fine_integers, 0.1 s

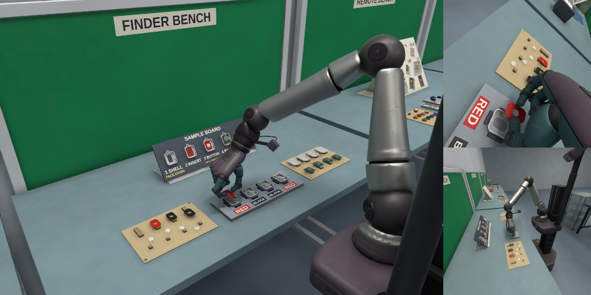R 440 177 44, 0 0 -100, -1 100 0, 10, tips 17 30 107, 18 63 108, 6 45 63, -10 42 56, -22 42 51. Base. Camera -223 682 625, 72 -53 -46, -60 -80 -1
44016,17716,4361,-119,31376,76,954,1737,2966,10667,1810,6323,10796,623,4517,6255,-992,4205,5611,-2189,4194,5054,0,0,0

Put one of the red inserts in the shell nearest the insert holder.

43728,16360,3489,-140,31435,-7,0,1711,3359,10458,1894,5762,10556,625,4438,6307,-1040,4151,5687,-2123,4112,5083,3,2,0
